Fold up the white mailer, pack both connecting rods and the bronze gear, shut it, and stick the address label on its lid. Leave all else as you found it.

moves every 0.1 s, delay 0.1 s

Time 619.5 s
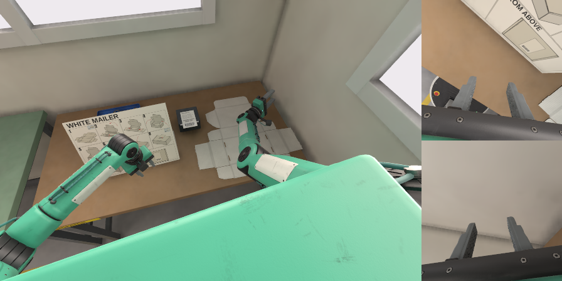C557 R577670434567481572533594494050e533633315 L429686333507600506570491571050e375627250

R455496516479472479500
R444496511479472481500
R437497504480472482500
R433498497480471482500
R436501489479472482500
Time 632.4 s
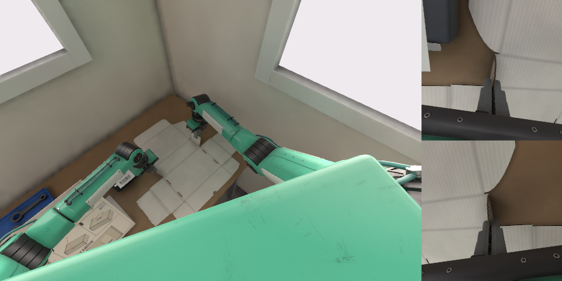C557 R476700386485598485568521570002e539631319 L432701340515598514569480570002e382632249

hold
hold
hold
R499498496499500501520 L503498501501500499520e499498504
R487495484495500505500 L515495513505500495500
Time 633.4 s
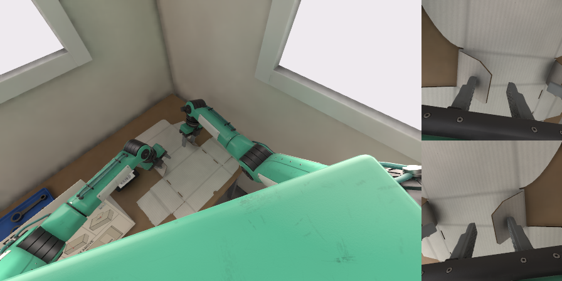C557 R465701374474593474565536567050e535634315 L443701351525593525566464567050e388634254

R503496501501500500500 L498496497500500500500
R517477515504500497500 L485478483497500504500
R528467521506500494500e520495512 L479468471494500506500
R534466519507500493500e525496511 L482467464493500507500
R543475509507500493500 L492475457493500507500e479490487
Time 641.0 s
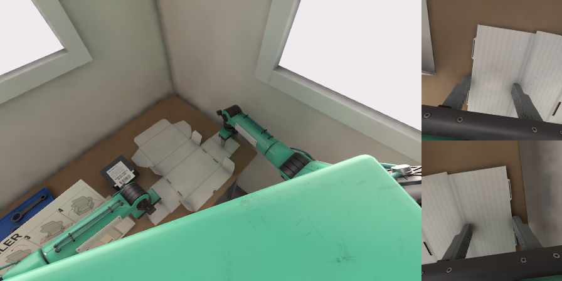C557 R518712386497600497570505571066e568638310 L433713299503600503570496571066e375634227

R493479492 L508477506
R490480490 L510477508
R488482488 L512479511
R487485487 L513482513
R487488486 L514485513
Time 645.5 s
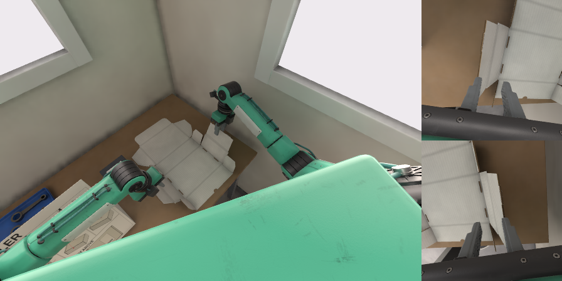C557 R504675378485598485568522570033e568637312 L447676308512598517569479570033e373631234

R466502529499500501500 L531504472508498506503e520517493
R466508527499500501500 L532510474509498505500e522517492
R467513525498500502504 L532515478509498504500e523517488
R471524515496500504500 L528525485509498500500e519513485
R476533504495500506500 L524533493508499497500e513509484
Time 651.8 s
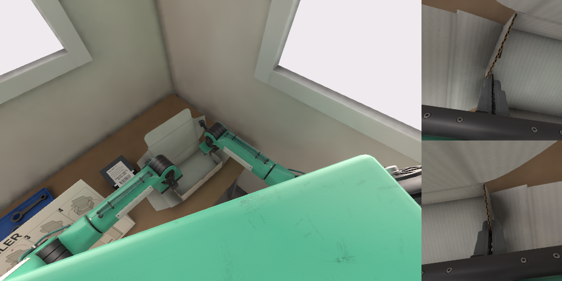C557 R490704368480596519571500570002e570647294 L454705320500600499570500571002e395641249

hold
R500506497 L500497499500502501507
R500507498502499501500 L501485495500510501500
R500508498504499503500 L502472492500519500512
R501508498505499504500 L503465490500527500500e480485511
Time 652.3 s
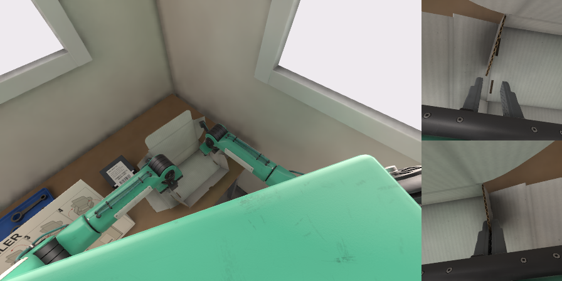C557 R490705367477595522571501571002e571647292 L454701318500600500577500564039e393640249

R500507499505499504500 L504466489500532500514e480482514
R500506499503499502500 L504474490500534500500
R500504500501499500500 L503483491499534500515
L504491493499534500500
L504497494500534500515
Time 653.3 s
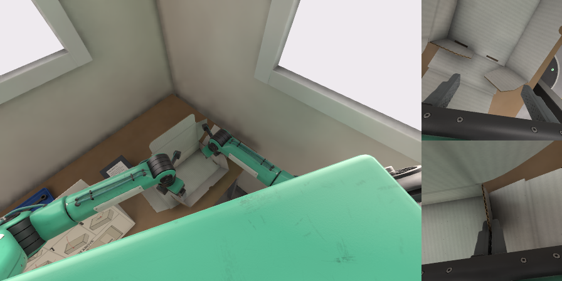C557 R490706367471592528570501571002e574648289 L459687311500600500583500444109e380625261

L503499496500522500500
L501499498500512500500
hold
hold
hold
hold
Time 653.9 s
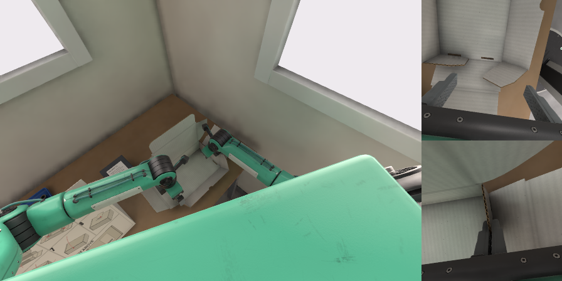C557 R490706367471592528570501571002e574648289 L459687310500600500565500424109e378622264

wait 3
R500505500 L499514498499501499500
R500506500 L498525497498502498500
L495519502498502498500
L492507509499501499493
L490501512499499499500
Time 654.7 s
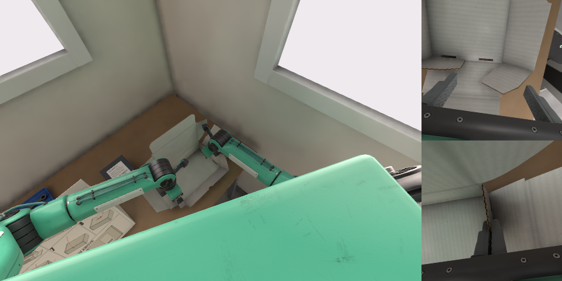C557 R489706367470591528570501571002e574648289 L459694309502600498564497423109e379623263

L489499512499498499483
L490501511500497500500
L492502511501495501485
L493504509502495502500
L494507507503495503488
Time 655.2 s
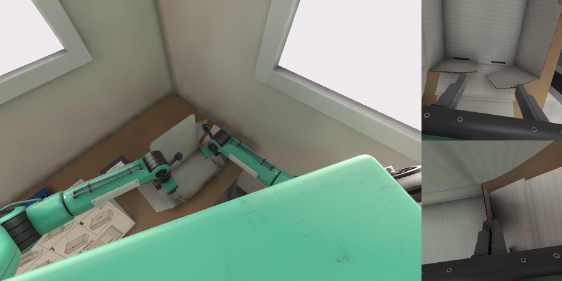C557 R489706367470591528570501571002e574648289 L454694316504600496567494426075e378622264

L496509506503494503500
L498509505503494503494
L500510502502494502500
L500509501501495502500
L501508500
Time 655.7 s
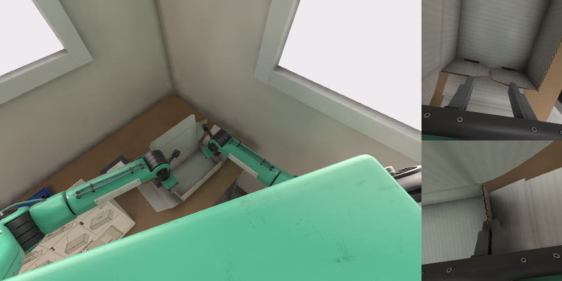C557 R490706368470591528570501571002e574648289 L451696320501600500574499433055e379623264

hold
L501507498501499501500
hold
hold
R501502499499500498516
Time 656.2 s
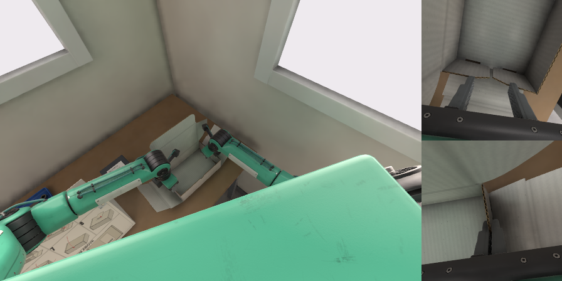C557 R489706368470591528570501571002e574648289 L451697321500600501576500435055e380623264

R501499499
hold
R500496501
R500484500
R501469501
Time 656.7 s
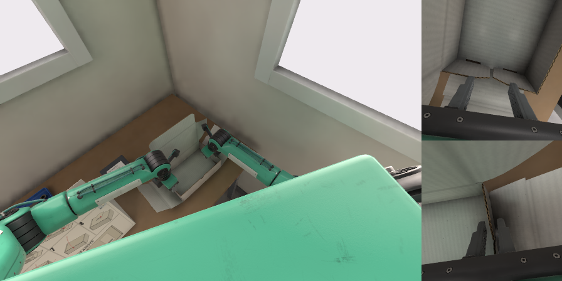C557 R490706367472592527570500571018e574648289 L452697320500600501576501435056e380623263

R503459504497500498500
R506455509494500496493
R512459518489501493500
R519467525485501491491
R527477531487500493500
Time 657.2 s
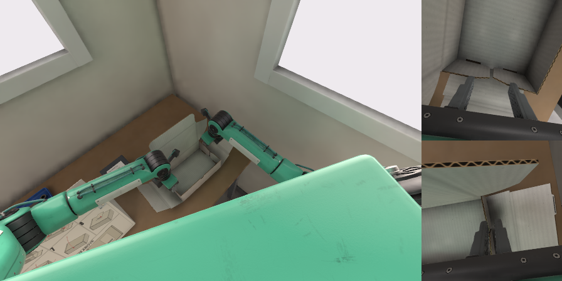C557 R493685371478596519571502571011e574644299 L452697320500600501576501435056e380623264

R532487533492500496494
R534499533495501499500
R532511530
R523527521499500501500
R512540511
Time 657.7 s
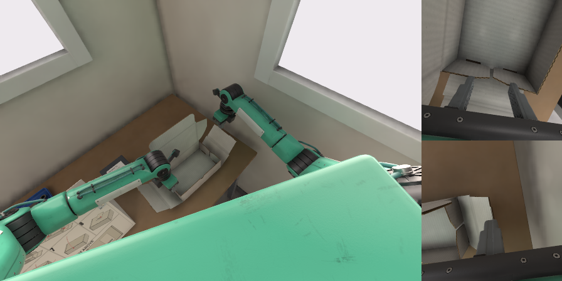C557 R509681389484599504571508570000e574635313 L451697320500600501576501435056e379623263

R504540503
R501531499
R500516498
R499505499
hold
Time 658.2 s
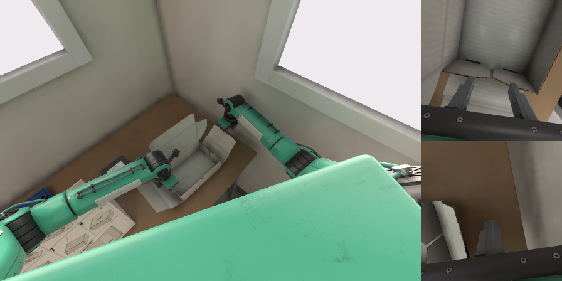C557 R512699392484599504571509570000e572637312 L452697320500600501576501435056e380623263

hold
hold
hold
R489507488
R478513477499500501500
R474507474498500502500
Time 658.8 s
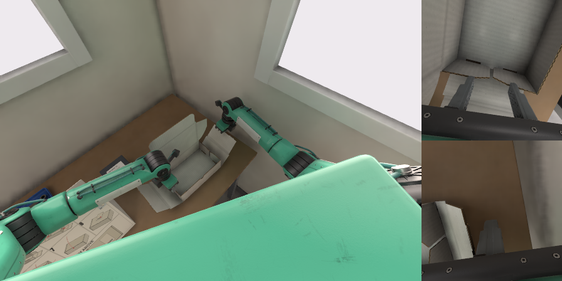C557 R508701388483599503571510570000e571637311 L451697320500600501576501435056e379623263

R475497476497499504500
R476491476495500505500
R480485480494500505525
R487479487495500505500
R494476494497500504540
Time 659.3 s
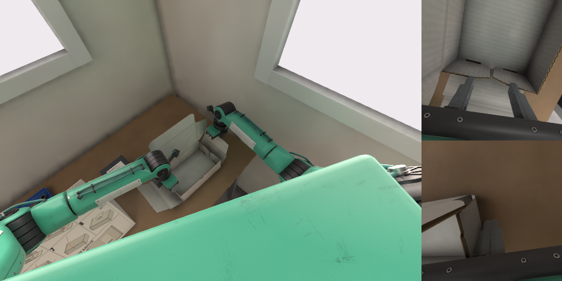C557 R497697377476597495569521569010e568641306 L452697320500600501576501435056e380623263

R492477492498500502531
R488484488499500501540
R487494487499500501500
R488505488498500502518
R489512488
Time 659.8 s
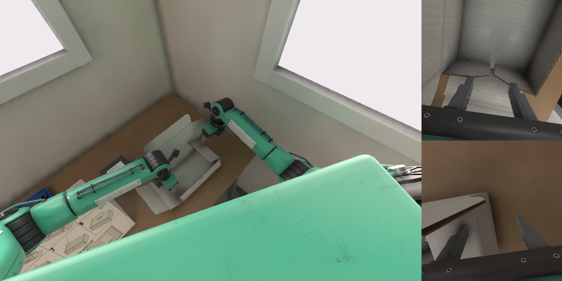C557 R492689372472596493569525568088e567642305 L451697320500600501576501435056e379623263

R491515489499500501495
R490516490499500501500
R490516490500500501500
R490514490504501501500
R490513491509502502472
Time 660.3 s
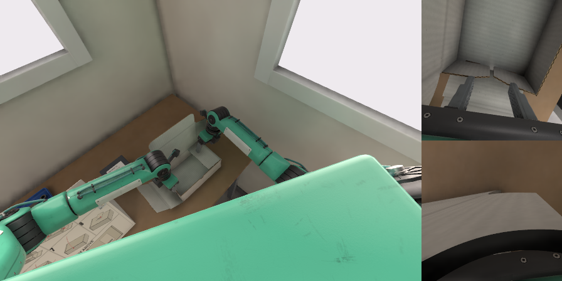C557 R487697367470595492568528568085e565644301 L452697320500600501576501435056e380623263

R492514496514502502500
R497517501519502501487
R500518504521502501500
R502518504520502502491
R504515504518501503500
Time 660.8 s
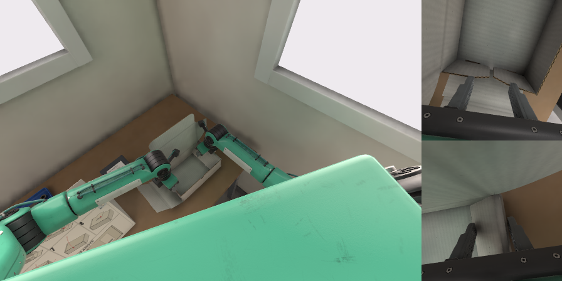C557 R484705367467592522571509570044e568648291 L452697320501600501576500435056e380624263

R504511504514500503489
R506505506508500502500
R507501506502500501492
R505498505
R502496502500500500484
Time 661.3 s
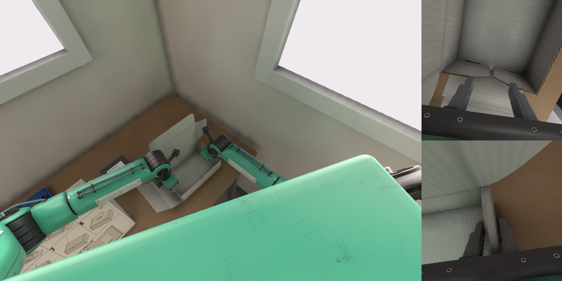C557 R486708370463586536571501571024e572650284 L452697320501600501576500435056e380623263

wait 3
R500499499501500500497
hold
hold
R500504499 L500504498
R500509499 L500501498
R500511499
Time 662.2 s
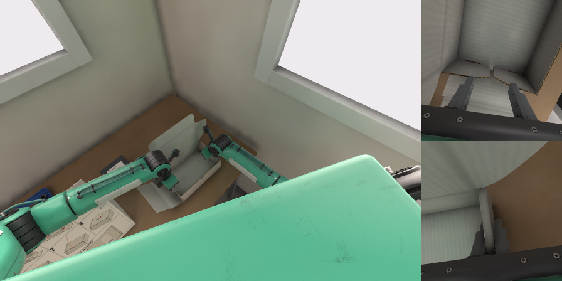C557 R486708370463586536571501571009e573650284 L452697320500600501576500435056e380623263

R500516499 L500501498
R500519499
R501520499500501498508
R501521499501500497500
R502521500502500497519
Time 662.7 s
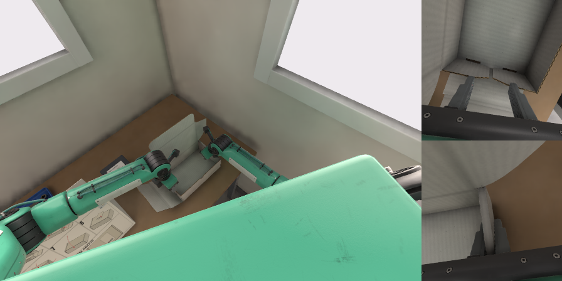C557 R486709371462585536571501571009e572650286 L451697321499600501576501435056e379624265

R502518502506501497500
R503518503508501496500
R502517503507500497500
R502517502506501498500
R502515502
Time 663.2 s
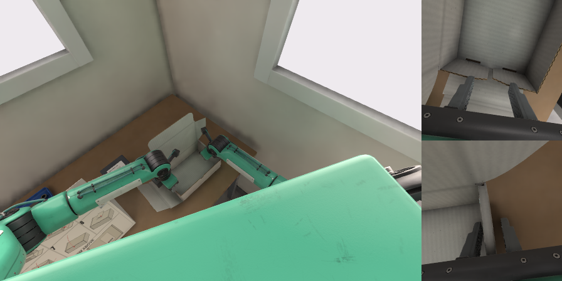C557 R487710372468587538569494572030e571650287 L451696321499600501576501435056e379624265

R502512502
R502509502
R502507502
R502506502
hold
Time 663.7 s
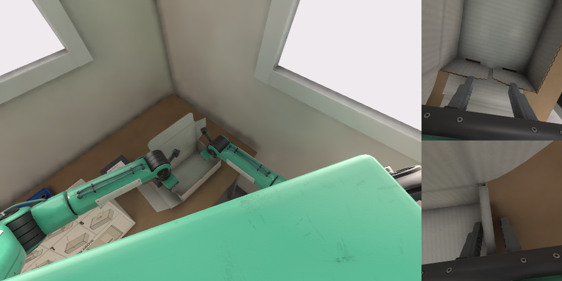C557 R487710371468587539569493572030e571650285 L452696320500600501576501435056e380623264

hold
R500501501501503503500
R498497499498503506478
R498497499499502505500
R499498499500501503500
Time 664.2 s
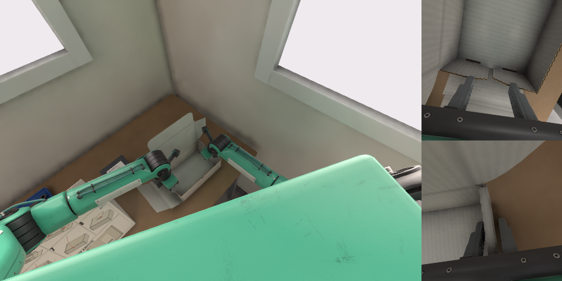C557 R487709370466587536570498571023e572650285 L452696320499600501576501435056e380623264

hold
hold
R500498499502500501497
hold
hold
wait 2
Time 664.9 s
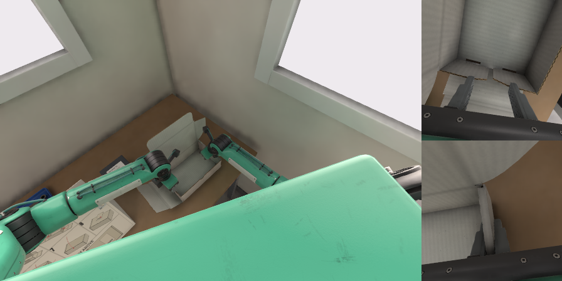C557 R487709369464586536571500571009e572650284 L452696320499600501576501435056e380623263

R499500500501500501500
hold
R499499499
R499499499
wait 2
R499504499
R500509499
R500512499
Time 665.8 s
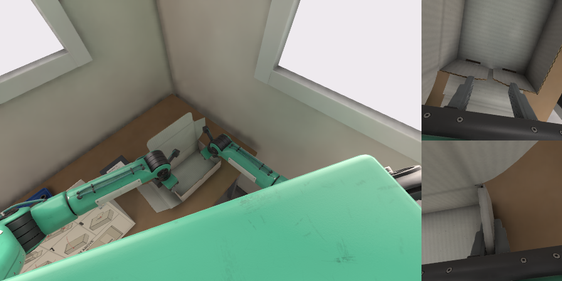C557 R486709370463586536571501571009e572650285 L451696320499600501576501435056e379623263

R500516499
R500519499
R501520498501500499519
R501521499502500498500
R502520500504501497500
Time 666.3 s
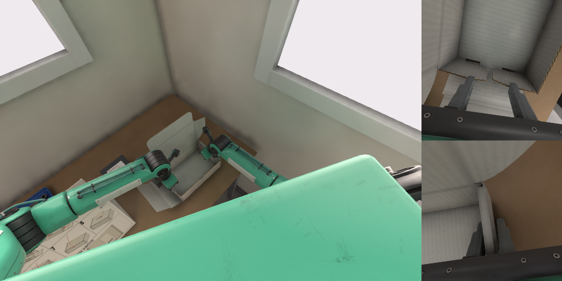C557 R486710371464586536570500571027e571650286 L451696321499600501576501435056e380623265

R502519501506501497500
R502519502507500497500
R501519501506500498500
hold
hold
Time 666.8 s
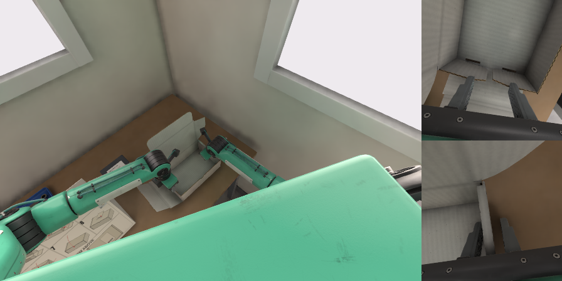C557 R488711372472587540570490571028e569650286 L451696321499600501576501435056e379623265

R499517500
R499514500
R499510500
R499508500
R499506500
R499505500
R499506500503501502500
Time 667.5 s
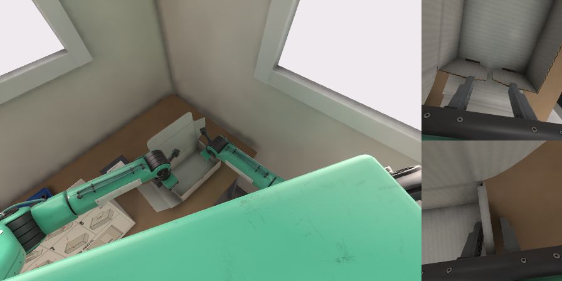C557 R488710371471587541570490571028e570650285 L451696320499600501576501435056e379623264

hold
hold
L500487501503490502484e498498501
L500471502507479505469
L497466501508471504500
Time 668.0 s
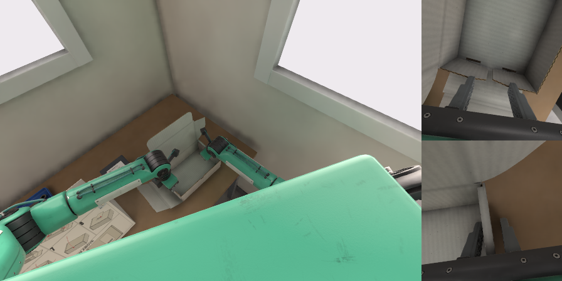C557 R487710371470586542570490571028e570650284 L451694320498600502580503440044e379623264

R500507499 L493472498507466502492
L488481495506463499500
L486489493505462496493
L485493492504462495500e495509477
L485493493504463495496e495508477
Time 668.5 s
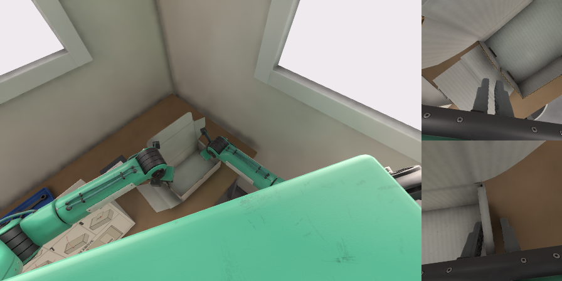C557 R487710371470586542570490570028e570650284 L447681319492599511600508501010e377627256

L484493492504463495500e496508474
L481494488504464495495e494507470
L471496480504471495500
L462500472503479496500
L461510470503489497500
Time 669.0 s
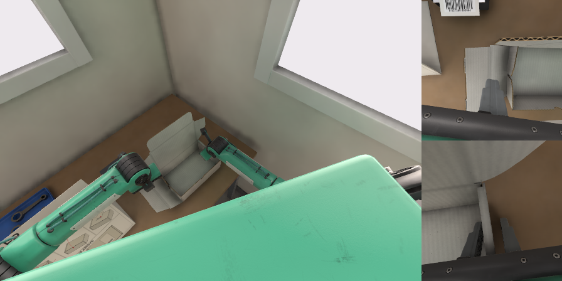C557 R487710371470586542570490570028e570650284 L435677312494599513577496563000e373630239

L466522472502497498500
L478536482
L490546492e501502487
L497544497e506507496
L500534499
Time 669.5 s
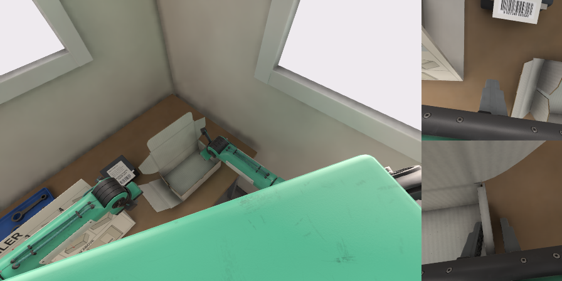C557 R488710372470586542570490570028e571650284 L421690301496599516571491570000e365626221

L501518500
L501505500
hold
hold
L507491508501500499500
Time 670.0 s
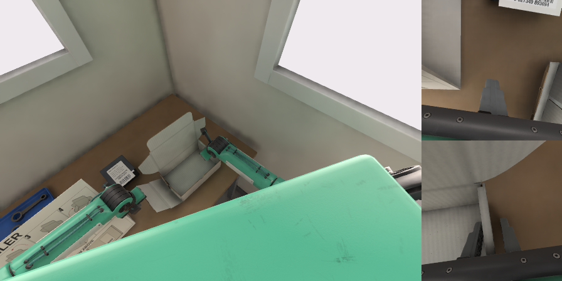C557 R488710371470586542570490570028e571650284 L420702301496599516571492570000e367628220

L515486515502500498500
L519499518
L521514519
L522511521501500499500
L523498523503500497500
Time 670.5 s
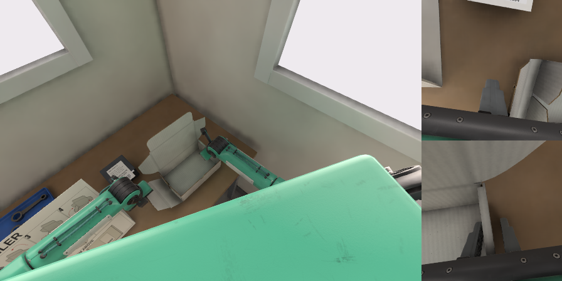C557 R488710371470586542570490570028e571650284 L428702308498598517571489570000e373632226

L522488522505500496500e509504515
L520483520506500495525
L512479512505500495500
L506477506504500496540
L507478507502500498527
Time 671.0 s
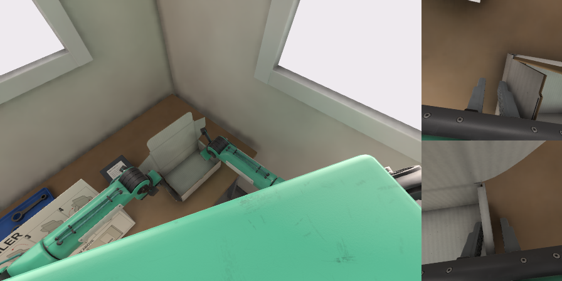C557 R487710371470586542570490570028e570650284 L438695319506597525569478569025e377635232

L512483512501500500534
L513494513501500500500
L512504511502500498517
L510511509502500498500
L509514508502500498496
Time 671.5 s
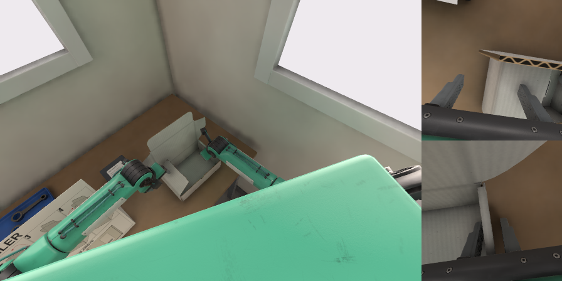C557 R487710371470586542570490570028e570650284 L443689323508596527569475568088e380636236

L510516508
L510517509500500501500
L509514510501499504500e513505512
L508512510503498508472
L503514507502498514500
